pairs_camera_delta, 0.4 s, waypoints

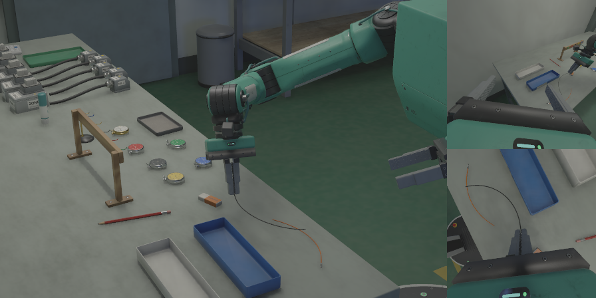R 24 94 1667, 9 100 5, -98 9 -16, 3. L 308 40 1251, -94 29 19, 12 -23 97, 110. Camera 1685, -2 -90 -44

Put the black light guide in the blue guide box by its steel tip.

R: position x=-12 y=-23 z=-58 rotation rx=+0.4 ry=+14.3 rz=+6.9 grip=-3 | L: position x=+0 y=+0 z=+0
